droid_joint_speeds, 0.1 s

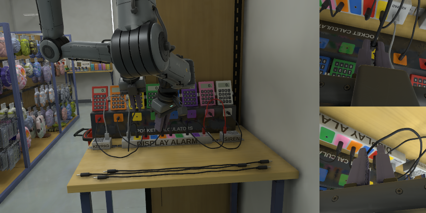R joints -11 14 -28 98 -42 -53 -24, 291 -19 905, 12 43 -90, -98 -7 -17, 16. L joints 4 26 -58 111 -45 -95 -24, 270 98 962, 29 22 -93, -77 63 -9, 10. Torso joints 669. Base. Camera -306 -734 1185, 62 75 -22, 76 -65 -4

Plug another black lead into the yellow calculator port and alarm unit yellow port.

[0.16, 0.30, -0.06, 0.18, -0.09, -0.36, -0.13, 0.83, 0.63, 0.15, -0.70, -0.57, 0.04, 0.17, 0.49, 1.00, 0.003, 0.000, 0.000, 0.00]
